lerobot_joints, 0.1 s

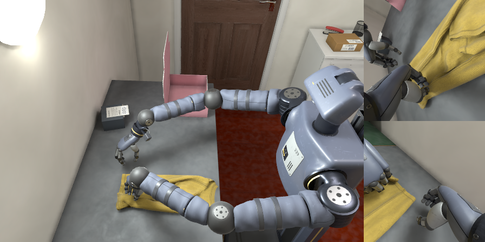R joints 76 22 -75 48 80 -50 9, 749 -138 862, -6 20 -98, 96 29 0, 36, tips 15 22 124, 21 72 125, 4 72 125, -13 73 122, -28 74 109. L joints 80 6 -83 41 90 -63 -65, 703 34 840, 28 28 -92, -2 96 29, 0, tips 16 -43 122, 21 -57 126, 5 -56 125, -12 -52 122, -28 -54 109. Torso joints 634. Base. Camera 523 635 1879, -1 -71 -70, -100 0 1
{"right_j1.pos": 76.0, "right_j2.pos": 22.2, "right_j3.pos": -74.9, "right_j4.pos": 48.0, "right_j5.pos": 80.5, "right_j6.pos": -50.1, "right_j7.pos": 8.8, "right_grip.pos": 37, "right_thumb_x.pos": 14.6, "right_thumb_y.pos": 21.7, "right_thumb_z.pos": 124.1, "right_index_x.pos": 21.0, "right_index_y.pos": 72.1, "right_index_z.pos": 125.3, "right_middle_x.pos": 4.0, "right_middle_y.pos": 72.2, "right_middle_z.pos": 125.4, "right_ring_x.pos": -12.8, "right_ring_y.pos": 72.8, "right_ring_z.pos": 121.9, "right_little_x.pos": -27.6, "right_little_y.pos": 74.4, "right_little_z.pos": 109.2, "left_j1.pos": 79.9, "left_j2.pos": 5.8, "left_j3.pos": -83.5, "left_j4.pos": 40.7, "left_j5.pos": 89.6, "left_j6.pos": -62.8, "left_j7.pos": -64.8, "left_grip.pos": 0, "left_thumb_x.pos": 15.7, "left_thumb_y.pos": -42.7, "left_thumb_z.pos": 122.1, "left_index_x.pos": 20.7, "left_index_y.pos": -57.1, "left_index_z.pos": 125.5, "left_middle_x.pos": 4.6, "left_middle_y.pos": -55.9, "left_middle_z.pos": 124.8, "left_ring_x.pos": -12.4, "left_ring_y.pos": -51.9, "left_ring_z.pos": 121.7, "left_little_x.pos": -27.6, "left_little_y.pos": -53.9, "left_little_z.pos": 109.4, "t1.pos": 634.1, "forward.pos": 0.0, "left.pos": 0.0, "turn_left.pos": 0.0}

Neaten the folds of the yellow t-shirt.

{"right_j1.pos": 76.0, "right_j2.pos": 22.2, "right_j3.pos": -74.9, "right_j4.pos": 48.0, "right_j5.pos": 80.5, "right_j6.pos": -50.1, "right_j7.pos": 8.8, "right_grip.pos": 37, "right_thumb_x.pos": 14.8, "right_thumb_y.pos": 20.9, "right_thumb_z.pos": 124.1, "right_index_x.pos": 21.0, "right_index_y.pos": 72.3, "right_index_z.pos": 125.3, "right_middle_x.pos": 4.0, "right_middle_y.pos": 71.6, "right_middle_z.pos": 125.3, "right_ring_x.pos": -12.7, "right_ring_y.pos": 72.2, "right_ring_z.pos": 121.8, "right_little_x.pos": -27.6, "right_little_y.pos": 74.4, "right_little_z.pos": 109.2, "left_j1.pos": 80.2, "left_j2.pos": 4.2, "left_j3.pos": -85.1, "left_j4.pos": 40.2, "left_j5.pos": 87.5, "left_j6.pos": -62.5, "left_j7.pos": -63.2, "left_grip.pos": 0, "left_thumb_x.pos": 16.6, "left_thumb_y.pos": -54.9, "left_thumb_z.pos": 117.1, "left_index_x.pos": 20.6, "left_index_y.pos": -47.2, "left_index_z.pos": 121.5, "left_middle_x.pos": 4.7, "left_middle_y.pos": -52.5, "left_middle_z.pos": 123.4, "left_ring_x.pos": -12.4, "left_ring_y.pos": -51.3, "left_ring_z.pos": 121.7, "left_little_x.pos": -27.6, "left_little_y.pos": -53.6, "left_little_z.pos": 109.4, "t1.pos": 634.1, "forward.pos": 0.0, "left.pos": 0.0, "turn_left.pos": 0.0}
